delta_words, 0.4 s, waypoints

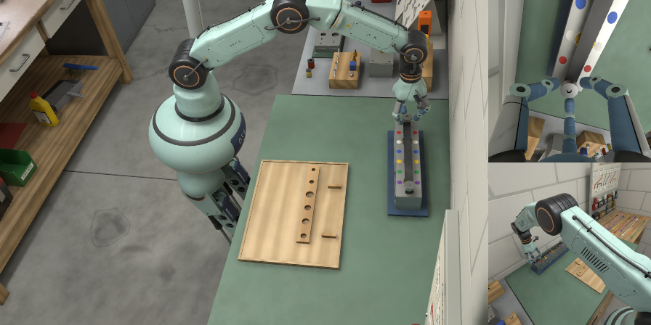R 313 1159 1204, -1 100 -1, -93 -1 36, 37, tips 0 -26 146, 23 13 147, -23 13 147. Base. Camera 1270, -12 72 68, 99 16 0

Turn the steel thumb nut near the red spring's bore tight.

R right 0 cw 1 close 10t500505501i495497500m504498500 B500500500
